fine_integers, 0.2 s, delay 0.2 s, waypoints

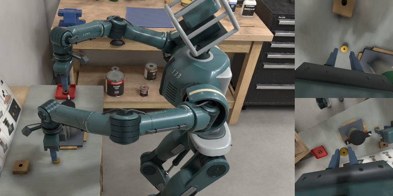R 535 -5 228, -1 -1 -100, 15 99 -1, 25. L 566 204 63, 1 0 -100, 1 -100 0, 38. Base. Camera 356 1043 988, -11 -78 -61, -99 8 7
53496,-456,22795,-2314,-31249,112,2505,56563,20432,6349,31395,204,147,3762,0,0,0

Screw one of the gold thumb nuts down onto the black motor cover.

52990,1291,21002,-2271,-31279,-10,2078,56552,20371,6376,31394,193,149,3762,34,-7,-4
